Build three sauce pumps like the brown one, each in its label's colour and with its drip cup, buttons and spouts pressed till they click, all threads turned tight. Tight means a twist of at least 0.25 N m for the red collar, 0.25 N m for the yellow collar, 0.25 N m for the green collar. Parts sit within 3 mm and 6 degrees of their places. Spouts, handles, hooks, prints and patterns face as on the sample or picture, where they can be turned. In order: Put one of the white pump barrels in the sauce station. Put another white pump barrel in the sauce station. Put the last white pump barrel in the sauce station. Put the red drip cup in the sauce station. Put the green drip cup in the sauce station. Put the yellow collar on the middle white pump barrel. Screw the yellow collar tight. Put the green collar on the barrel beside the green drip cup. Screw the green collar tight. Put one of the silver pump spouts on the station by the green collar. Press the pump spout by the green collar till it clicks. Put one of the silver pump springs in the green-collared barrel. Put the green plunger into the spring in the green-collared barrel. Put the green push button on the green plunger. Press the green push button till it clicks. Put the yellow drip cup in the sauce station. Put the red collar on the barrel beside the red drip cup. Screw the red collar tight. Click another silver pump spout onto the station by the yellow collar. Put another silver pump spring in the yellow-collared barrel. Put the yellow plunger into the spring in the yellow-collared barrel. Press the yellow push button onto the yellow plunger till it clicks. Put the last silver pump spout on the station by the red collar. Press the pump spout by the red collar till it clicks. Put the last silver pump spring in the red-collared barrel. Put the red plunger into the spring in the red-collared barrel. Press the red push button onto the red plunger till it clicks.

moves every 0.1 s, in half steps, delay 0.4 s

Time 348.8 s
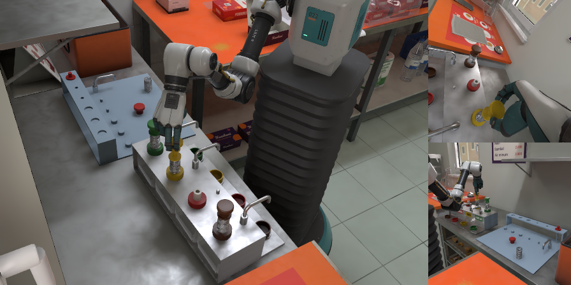C542 R485703468500600500482500402034t516523624i524572625m507572625r490543556l478541551e532702536

Rm499485495
hold
hold
R502500501
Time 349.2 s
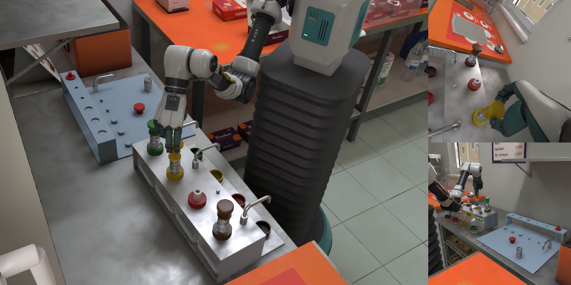C542 R485704468500600500482500402033t516523624i524571625m507572624r490543556l478541551e532702537

R502492501
R502492499
R501496498
R504504499
R504510501
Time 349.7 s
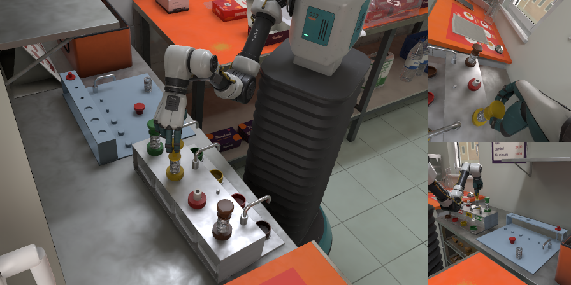C542 R485704468500600500482500402033t516523624i524571625m506572624r490543556l478541551e532702536

hold
R502502499t502532488
hold
hold
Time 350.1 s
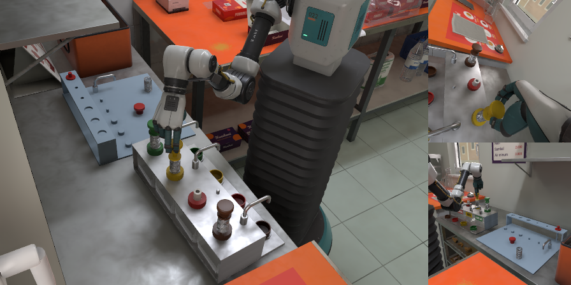C542 R485704468500600501482501402033t516523624i524571625m506572624r490543556l478541551e532702537

hold
R502504501t504545479i497476492m499478491
R502512501t505547477i497474492m499476491
R502518501t505548476m499476490
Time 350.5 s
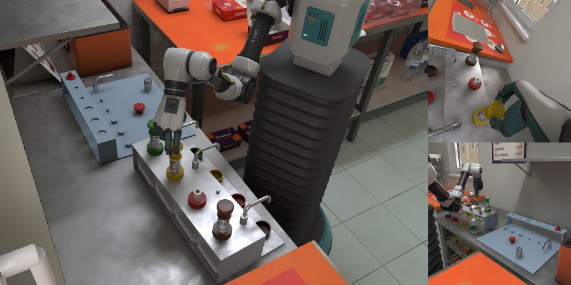C542 R485706468500600501482501402033t516523624i524571625m506572624r490543556l478541551e532703537

R504514501i496474491
R504514501
R504522499
R502528499
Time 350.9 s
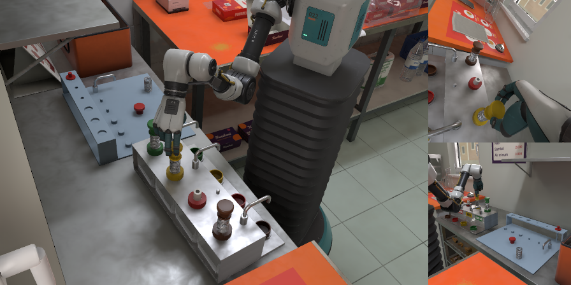C542 R485707468500600500482500402033t515523624i525571625m506572625r490543556l478541551e533704538

R502532499
hold
hold
R500514500t505538484i498480494m500482493
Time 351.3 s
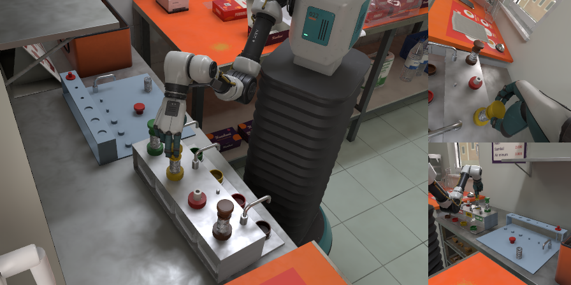C542 R485708468499600499482499402033t515523624i523571625m505572624r490543556l478541551e533704538

R500502500t501514497i499493499m500493499
R502500499t500499500i500501500m500501500
R502500499t500497500i500503500m500503500
Rt500496500i500505500m500505500
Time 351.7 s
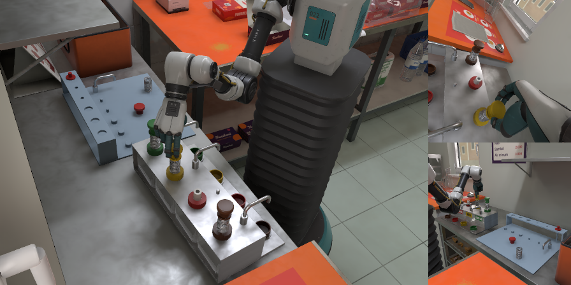C542 R485708468499600499482499402033t514523624i523571625m505571624r490543556l478541551e533704538

Rt500489500i500511500m501512500r500498504l500499502
Rt500491500i500508500m501508500l500498505
Rt500496500i500503500m501502500r500498507l500499504
hold
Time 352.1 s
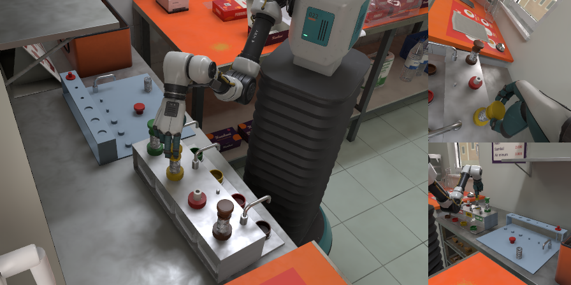C542 R485709468500600500482500402039t515520624i524574625m505574625r490543556l478541551e533704538

Rr500500504l501500502
Rr500500502
R502486501r500500502l500500502
R502466501r500500502l500500502
